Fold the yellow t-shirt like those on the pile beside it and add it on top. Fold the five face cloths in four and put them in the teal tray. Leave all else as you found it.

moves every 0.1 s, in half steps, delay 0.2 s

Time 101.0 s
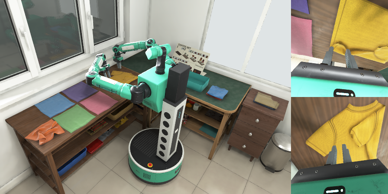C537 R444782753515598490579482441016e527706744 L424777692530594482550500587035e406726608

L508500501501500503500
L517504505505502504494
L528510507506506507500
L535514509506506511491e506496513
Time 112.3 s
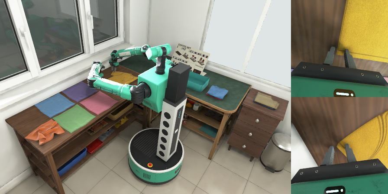C537 R425802769492599507576511436032e516721740 L396802704500600500576500435028e408736612

R509502493493500491500
R509502493492500493495 L503504497499500502497
R509502493
R509502495500500500494 L504504495500500500496
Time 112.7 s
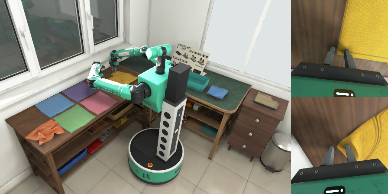C537 R426802768499600500576501435029e513724738 L396802704500600500576500435026e408736612

R506502496 L506504496
R506502496501500498496 L506504496502500501496
R506502496 L505504493
R506504496500500500495 L505504493500500500496
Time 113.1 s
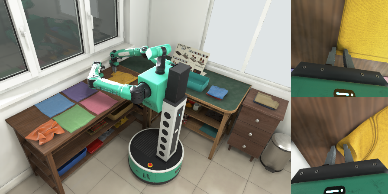C537 R427802767499600500576500435019e514723739 L397802704500600500576500435018e408736611

R507504494
R507504494500500500496 L504504495500500500496
R507504494 L507504494
R506504496500500500497 L505504493500500500497
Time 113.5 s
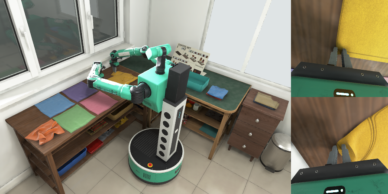C537 R428803766500600500576500435009e515722739 L398802703500600500576500435009e407736610

R509504495 L504504495
R508504497500500500495 L504504495
R506504496
hold
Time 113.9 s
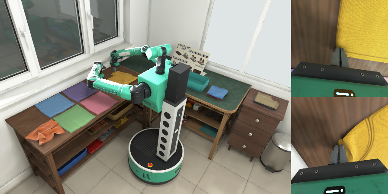C537 R429802766500600500576500436002e516721740 L399802702500600500576500435003e407736609

L501504496
hold
hold
hold
hold
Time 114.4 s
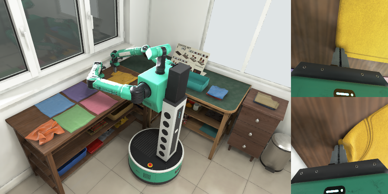C537 R429802766500600500576500435002e516721740 L399802702500600500576500435003e407736609

R505494498 L501502496
R505484498 L501498496
R504468500 L501490496
R505454498 L502484494
R509450495 L505480493499500502495
R509450493501500503500 L505480493501500503500
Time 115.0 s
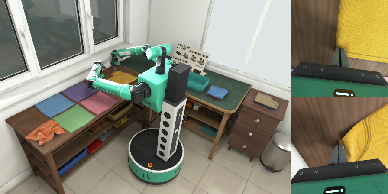C537 R430798766500600500576500435002e518718741 L399801702500600500576500435002e407735608

R514452491503500503500 L506482496505498504500
R517452485506500507500 L507482494506498507500
R523454481506500507500 L510482491506500507500
R527458476505500509500 L513482490506500507500
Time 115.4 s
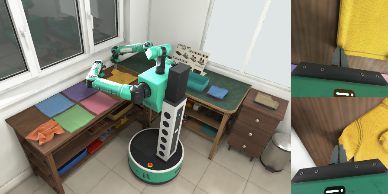C537 R432788764498600502576503436002e524709743 L400797701498600502577503436002e405733606

R529466475505500509500 L513486490507500509500
R529472475507500509500e538460506 L513490490507500509500
R532474474507500509500e538464506 L511492489507500509500
R532476472507500509500e542480512 L511492489509500510500
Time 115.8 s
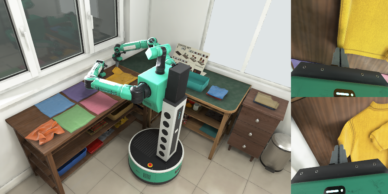C537 R438780759491599507576511436002e534699746 L402794699491599507576511436002e403731601

R536480469507500509500e547494518 L513492488509500510500
R537484467509500510500e545490516 L516492487509500510500
R538488468509500510500 L516494487509500510500
R538490468509500510500 L516496487509500510500
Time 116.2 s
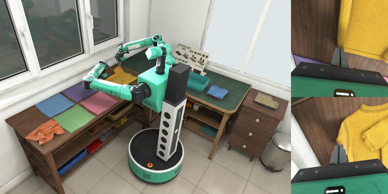C537 R446775753483598514575522437002e545695749 L405793697483598514575522437002e402730596

R538496470511500511500e539498511 L513498488510500513500
R535502471512500513500e539508515 L515498489511500515500e496492483
R535508471513500516500e536506512 L516500487511500515500
R536510469513500516500e531502508 L513502488513500516500
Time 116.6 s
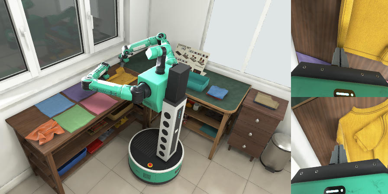C537 R453774747476595521573532439002e555693751 L408792694476595520573532439001e401728592

R534514468513500516500e528514511 L513504488513500516500
R531516471513500516500e526528517 L513504488513500516500
R530520473512500513500e519528516 L511504489513500516500
R528522477512500513500e513522511 L510506491511500515500
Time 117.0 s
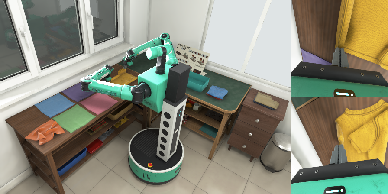C537 R461778740463588531567548444002e563695754 L411793692463588530567548444001e400729588

R528528477512500513500e507522509 L510508491512500513500
R526534478512500513500 L510508491512500513500
R523536479512500513500e504546517 L508508490510500513500
R523536481512500513500e505560519 L507508492510500513500
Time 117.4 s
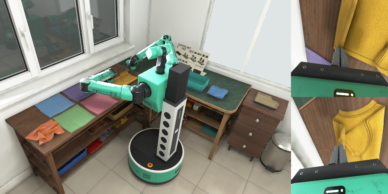C537 R466783736456582537563558448002e565700756 L413795690456581537563558448001e399731586

R521534485510500513500e503554514 L507508494510500513500
R517532485509500510500 L507508494508500512500
R511524487507500509500 L504508495507500509500
R507516492506500507500 L503504497
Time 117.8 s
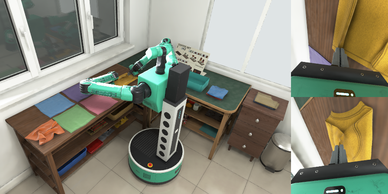C537 R470791732448574543557567453002e566711759 L414797689448574543557567452001e399734585

L503502499503500503500
hold
R501498498 L501498498
hold
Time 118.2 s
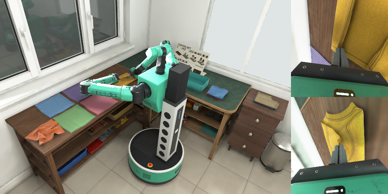C537 R472794731446571546554571455002e565714760 L415798689446571545554571454001e399735586

hold
hold
R500498500
hold
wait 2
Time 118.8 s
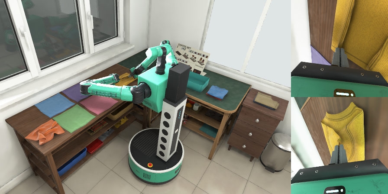C537 R471794731446571546554571455002e565714760 L414798689446571545554571454001e399735585

R503500499 L503498497
R503502497 L507498494
R506502496 L511500489
R507504494 L514500486
R507504492 L517500485
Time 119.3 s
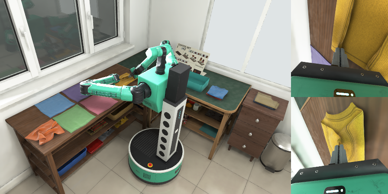C537 R472794731446571546554571455002e565714760 L415798688446571545554571454001e399735585

R507504492 L516498487e500498500
R504502495 L513498490e498492499
R503502497 L509500493e500500500
Le500506500
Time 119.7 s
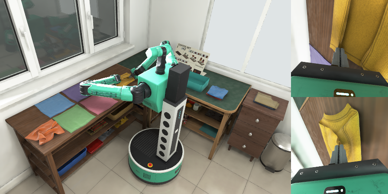C537 R473795729446571546554571455002e565715760 L418798685446571545554571455001e399734585

hold
hold
hold
hold
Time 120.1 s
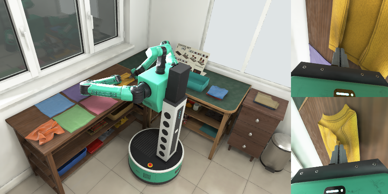C537 R473796729446571546554571455002e565715760 L419799685446571545554571454001e399735585

hold
R501498498
R501498498500500500511 L501498498500500500511
R505496493 L506494496
R511494489499500502509 L509492493500500500507
R517492483 L516490487
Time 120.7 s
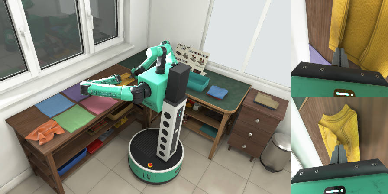C537 R473796729446571545554571455013e565715760 L419798685446571545554571454013e399735585

R526492478498500499500 L523486481501500498500
R528486477495498491500 L523482479495502491500
R526480482489494485500e525466497 L521478478489502485500
R524476488486490482500e533458493 L517472479484500481500
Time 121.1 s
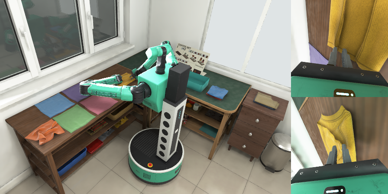C537 R478795725446572544555570454015e568714760 L423796682447572545555570454015e399734583

R523472492485490479500 L512470479482498480500
R519472497485488479500 L508468484484498481500
R516472502488486480500e535478494 L506472485488496482500
R515474506490484481500e533488498 L503474486488492482500e504476495
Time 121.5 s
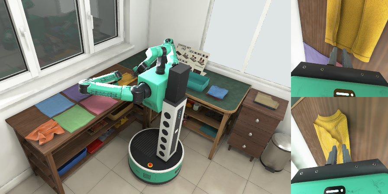C537 R483789723455583533567556451015e576706759 L426790678458583536564555447015e398728581

R513476510490482481503 L501474486488492482500
R513478511490482481500 L499474487489492483500
R512478513492482482500 L500476485489490485500
R511478515492482482500 L498474484487490484500
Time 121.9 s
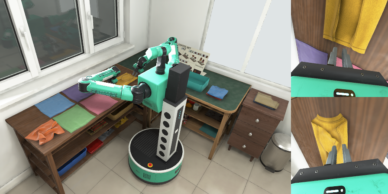C537 R486784725464591521580542457018e583703758 L426785675468591526573541446015e399724579

R510478519492482482500 L500476485488492482500
R508478523492482482500 L497478486489492483500
R506480524491484484500 L497480486491492486500
R505484519494486487500 L498484488492492488500
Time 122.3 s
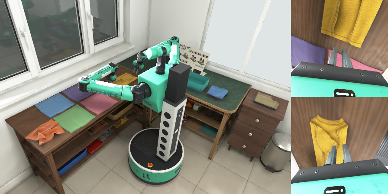C537 R488779730476597509591525468018e586701757 L426779671480597514582525448015e399722578

R503490514497490490500 L499488491495494491500
R502494507498496495500 L500494496497498497500
L499498497498500499500
L501498498
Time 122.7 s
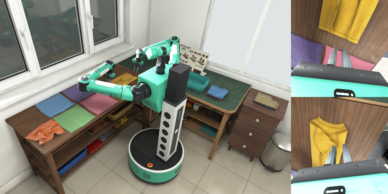C537 R489777734483598504595518474018e586701757 L425777670485598509585517451015e399721578

hold
hold
B505495495
B514485483
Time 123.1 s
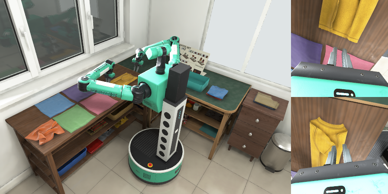C537 R489777734483598504595517474018e586701757 L425777670485599509585517451015e399721578

B523475470
B527471464
B524474468
B515483480
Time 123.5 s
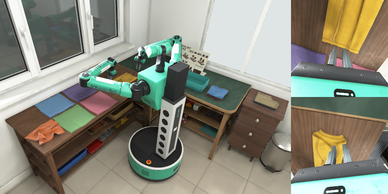C537 R498777751484598505593517466018e597701766 L430777692486599510581517444015e397721603

hold
hold
hold
hold
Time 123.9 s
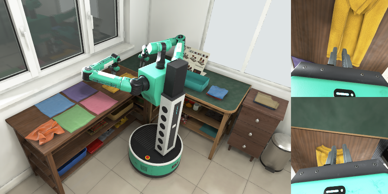C537 R504777757483598506591518463018e602701770 L433777701486599510579517441015e397721613

hold
hold
hold
hold
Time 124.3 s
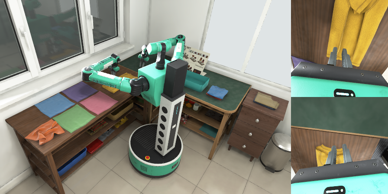C537 R504777758484598506591517463018e603701770 L433777702486599510579517441015e397721613

hold
hold
R485498494500496500503 L500498489501496498500
R465498486499490497500 L499498480501490498503
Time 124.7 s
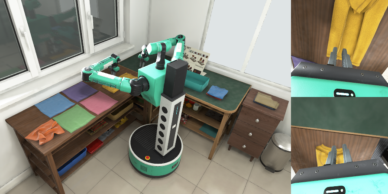C537 R503777758484598506591517463018e602701770 L433777702487599510579517442015e397721613

R440498477500484496500 L499500470503482497500
R426498471500478496500 L498500461504476495500
R417498465498474495500e399490499 L498500456502474494500
R415500465498474495500e397492494 L499500454502472494503
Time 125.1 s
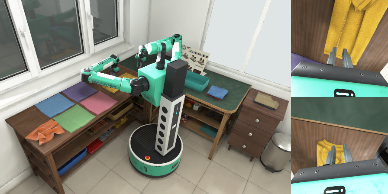C537 R492777754486599503595515474021e588699771 L433777696488599511586516452018e395722608

R415500465497474497503e399500490 L500502457504472495500
R418500462497472497500 L501502460504472495500
R421498460498472495500 L502502462502472494500
R424500459498474495500 L501504464502472494503
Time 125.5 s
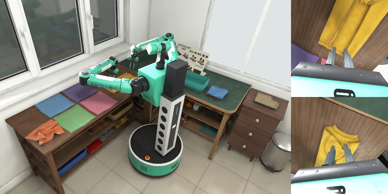C537 R473777746490599498599510494024e567698769 L432778687489599511595513472021e394723599

R426502458497474497500 L501504466502472494500
R431502458499474497500e416512473 L500504468503472493500
R433500457500474496503e417514470 L503504471503472493500
R436500455498474495504e419516466 L505504472504470495503
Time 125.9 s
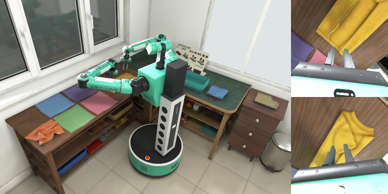C537 R456778737494600495599506513024e548701765 L432779680492599511599509493024e394725590

R438504454497474497500 L505506476504472495500
R442502451497472497505 L504506480502472494500
R444502450498472495500 L505506483502472494500
R447502449498474495500 L507506483502472494503
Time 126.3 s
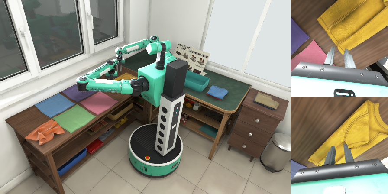C537 R442779727500600492594503533029e531705757 L432780674493599512599505515027e394726584

R450504446498474495500 L507506488504472495500e501498486
R452504447499474497500 L508506490503472497500e500500489
R455508446498476499500 L509508493503470499500e500506500
R457512445498478499503 L509512495503468499500e500508504
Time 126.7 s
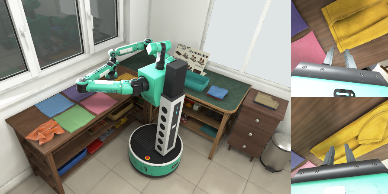C537 R430780716506599491586500552029e516709747 L433782671494599513593501536030e394726581

R460518443498480499500 L507518494502468501500
R461524442500480500500 L507520494502468501503
R462530442500478500500 L506522496502468501500
R465532441498478499500 L506524496501470503500
